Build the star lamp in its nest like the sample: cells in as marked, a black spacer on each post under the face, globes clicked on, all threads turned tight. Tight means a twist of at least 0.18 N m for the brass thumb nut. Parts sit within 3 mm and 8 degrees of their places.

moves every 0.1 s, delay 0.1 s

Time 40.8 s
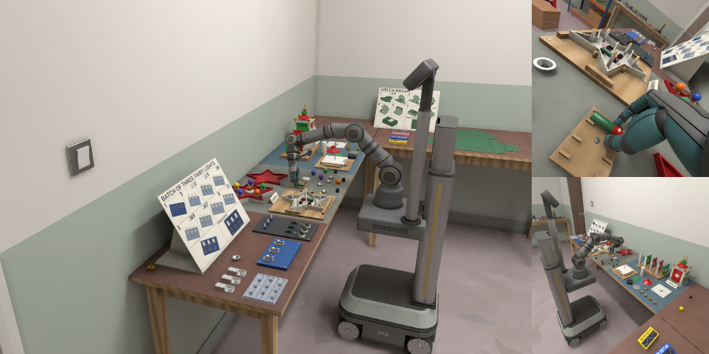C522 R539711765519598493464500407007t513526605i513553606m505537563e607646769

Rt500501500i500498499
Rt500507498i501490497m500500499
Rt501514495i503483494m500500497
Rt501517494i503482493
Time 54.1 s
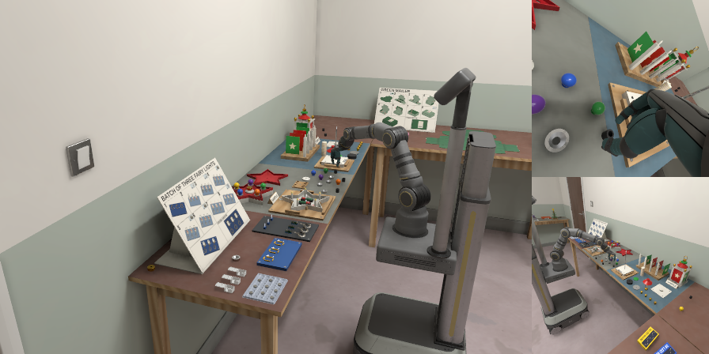C522 R593700807500600500459500591017t513519605i513560605m505536562e640637713

R506502514
hold
R500500501
hold
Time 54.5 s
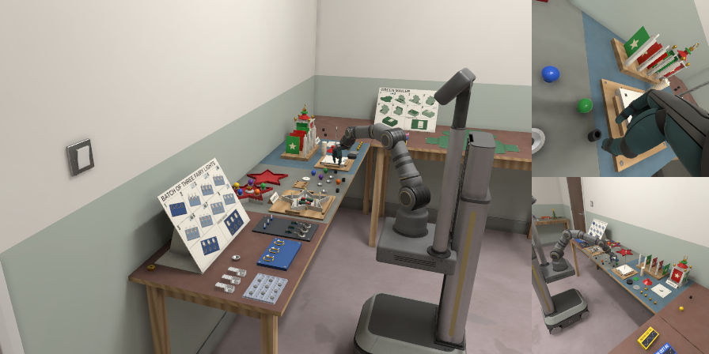C522 R595700812500600500459500591017t513519605i513560605m505536562e640640718

hold
R497511499
R495522498
R496529499
R498526500
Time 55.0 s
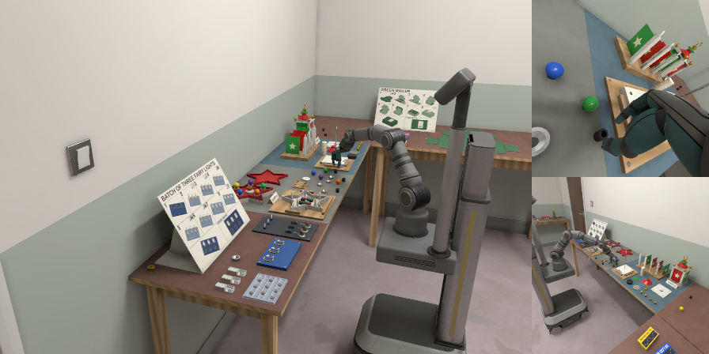C522 R594705811500600500459500591017t513519605i513560605m505536562e639641719

R500517500
hold
hold
Rt500505500i500498500
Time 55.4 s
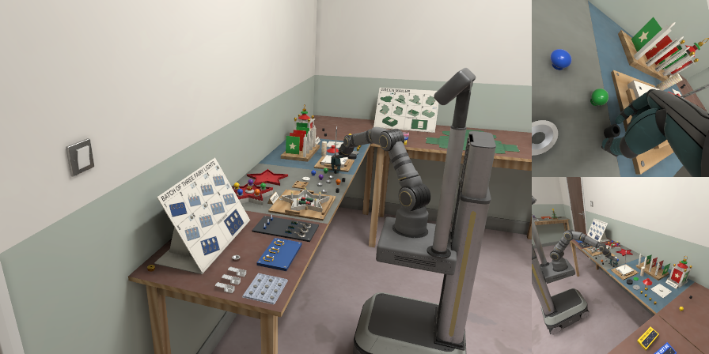C522 R594711811500600500459500591017t513519605i513560605m505536562e638642720

Rt500507500i500496500
Rt500507500i500496500
Rt500506500i500496500
Rt500505500i500496500
Rt500505500i500496500
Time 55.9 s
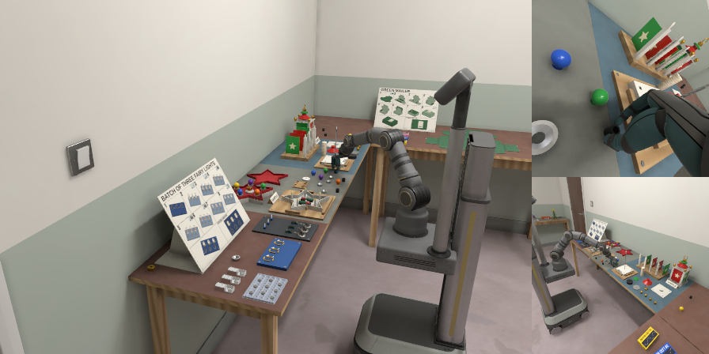C522 R594711811500600500459500591008t513526605i513556605m505536562e638642720

Rt500505500i500495500
Rt500504498i500497499
Rt500508497i501492498m500500499
Rt501513495i502488496m500500497
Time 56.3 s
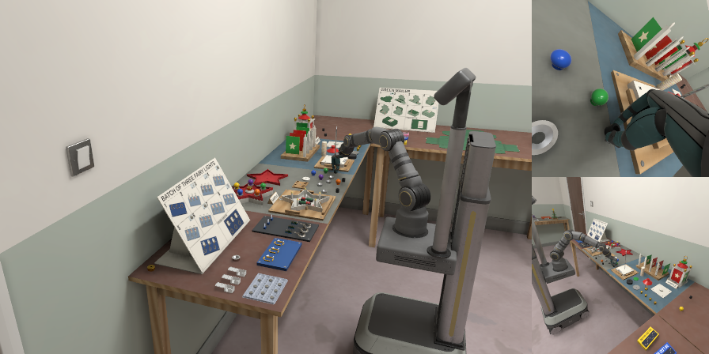C522 R594711811500600500459500591004t513529605i513554606m505536562e638642720

Rt501513495i502487495
Rt501514495i502486495m500500497
Rm500500497
Ri502487496
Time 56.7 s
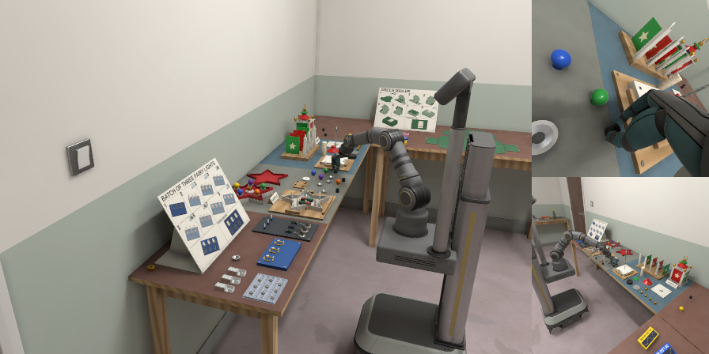C522 R594711811500600500459500591002t513530604i513553605m506537559e638642720

Rm500500497
hold
R499492499
R499479498500499500500m500500498
R493468490500497500500
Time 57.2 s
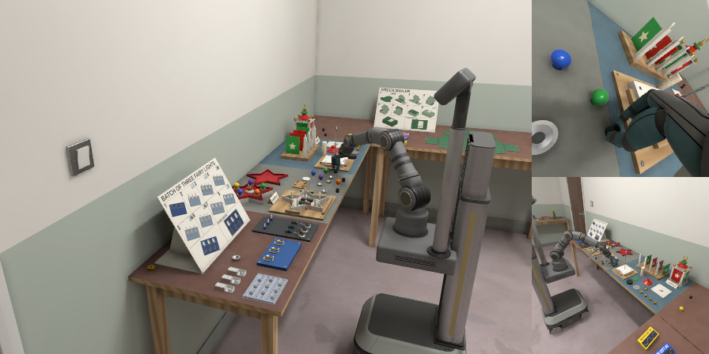C522 R594710811500600500459500591002t512530604i513553605m506537555e638642720

R484464476500494500500
R473470461500491500500t502513496m500501499
R465481449500488500500
R462491444500486500500
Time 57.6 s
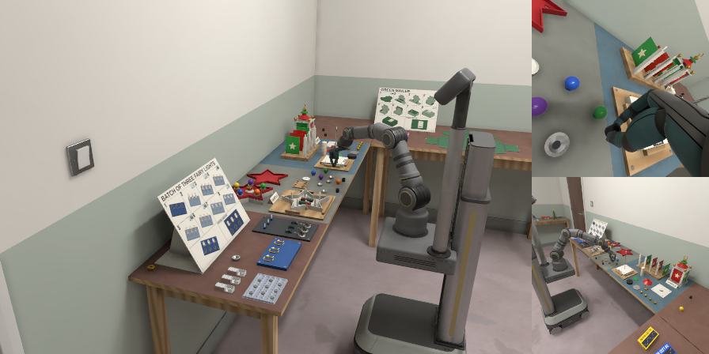C522 R589699803500600500453500588002t512530604i513553605m506537554e640637714

R460495442500484499500
R460495442500484500500
R460495441499483500500
R461495441499483500500
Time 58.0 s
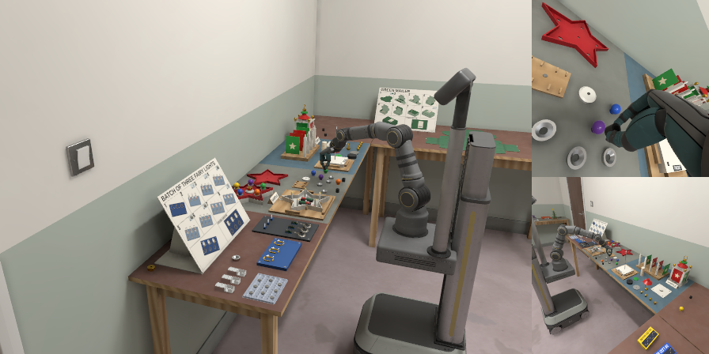C522 R574696782500600501436499577003t513530604i513553605m506538553e642632704

R460496441499482500500
R460496442500482500500
R460496442500483500500
R460495442500484500500
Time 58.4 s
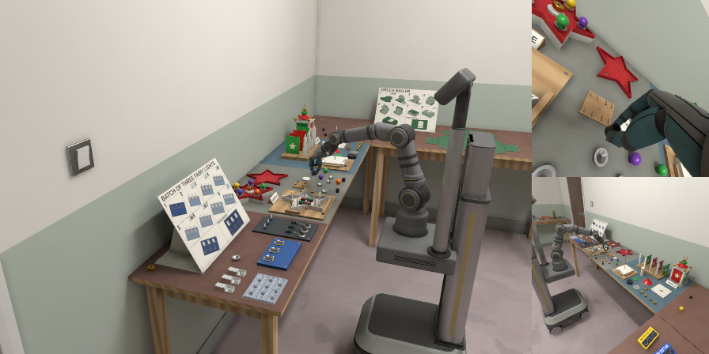C522 R560694759500600501420500561003t513530604i513553605m506538553e642631698

R460495441499485500500
R461495443499486500500
R463495445499488500500
R466497450500490500500
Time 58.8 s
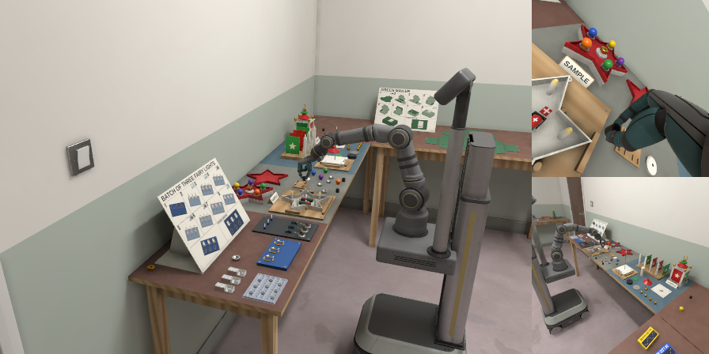C522 R545692737500600500410500543003t513530604i513553605m506538553e639631695

R471499457
R477503466500497500500
R484507477
R491509487
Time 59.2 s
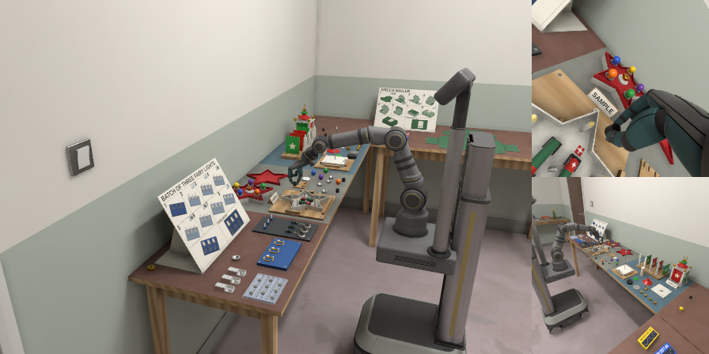C522 R534692719501600501406500535003t513530604i513553605m506538553e634633694

R496506495499500501500
hold
hold
hold
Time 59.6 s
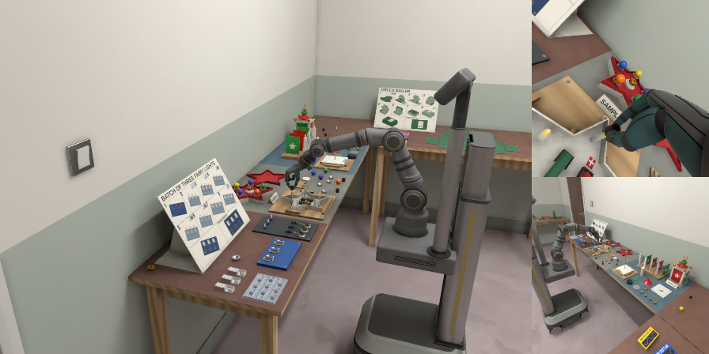C522 R531694716500600500406500535003t513530604i513553605m506538553e632633693

R501508501
R501516502
R500523502
R500524501
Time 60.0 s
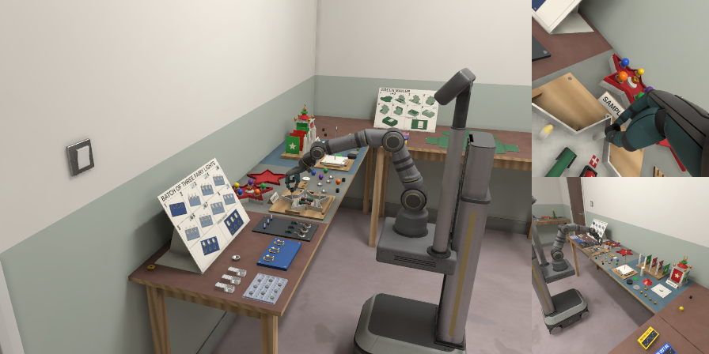C522 R531698716500600500406500535003t513530604i513553605m506538553e632634693

R500524501
R500521501t501510497i502490497
R500514501t500503499i500496499
Rt500499500i500501500
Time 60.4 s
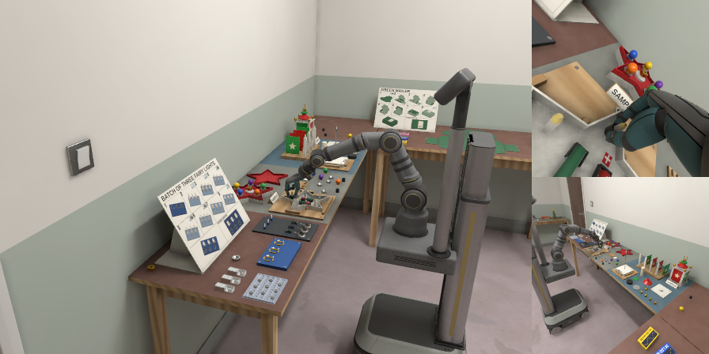C522 R531707716500600500406500535003t513530605i513553605m506538553e630635694

Rt500499500
Rt500499500i500502500
Rt500498500i500502500
Rt500496500i500504500
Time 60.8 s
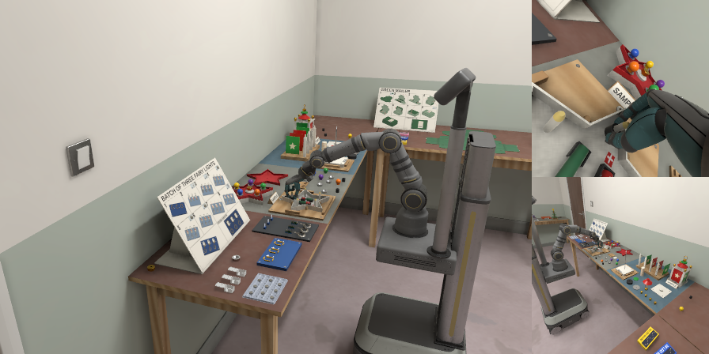C522 R531707716500600500406500535006t513528605i513555605m506538553e629635694

Ri500503500
Rt500496500i500501500m500499504
Ri500498500m500499506
Ri500498500m500499506
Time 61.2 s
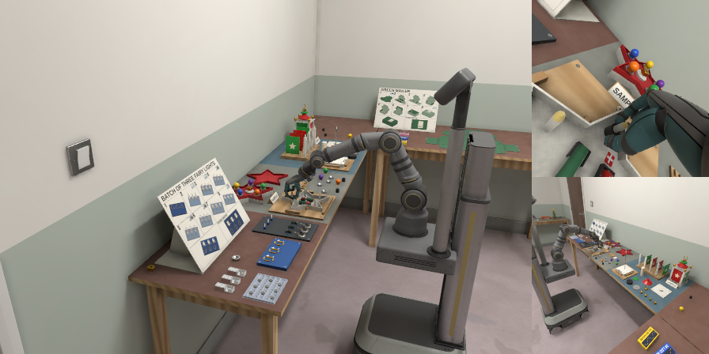C522 R531707716500600500406500535011t512524605i513558605m506537555e629635694

Ri500499500m500500503
Rm500500502
Rm500500502
hold
Rm499500502
R500492500t500496500i500503500
R501477500m499501502
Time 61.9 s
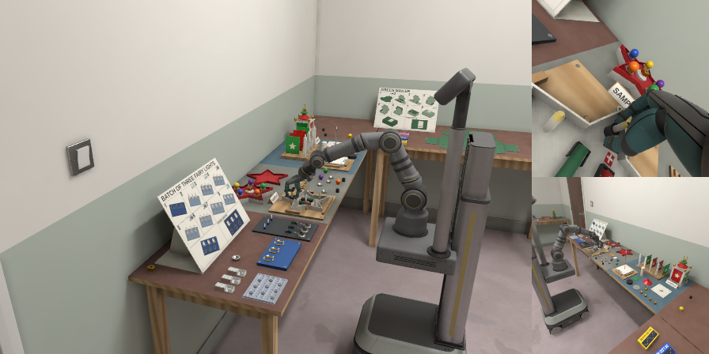C522 R531707716500600500406500535011t512523605i513557605m506536561e629635694

R508463507500501500500i500503500
R520458519500502500500
R535467533500504500500
R547485543500506500500
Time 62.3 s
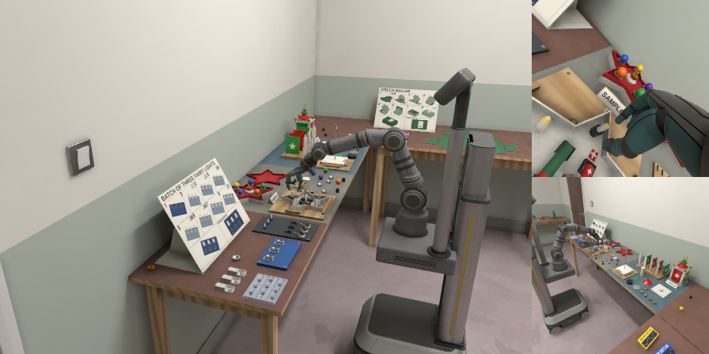C522 R534696719500600500407500536017t512519605i513560605m505537563e634633693

R554500549500508499500
R556506552500509499500
R556507552500510500500
R556508552500511500500
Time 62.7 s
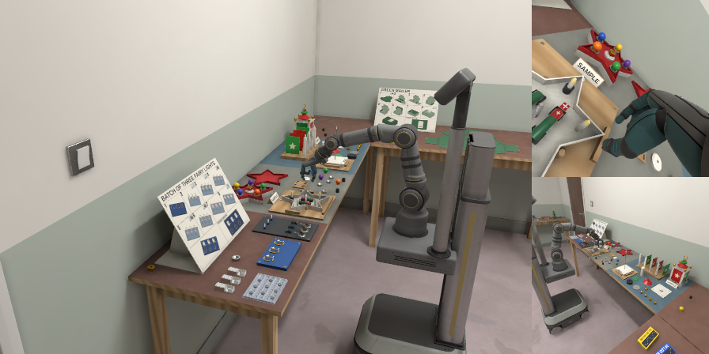C522 R553693736500600500410500544017t512519605i513560605m505537563e646629692

R556508552500511499500
R556508552500510499500
R555507551500509499500
R554507550500509500500
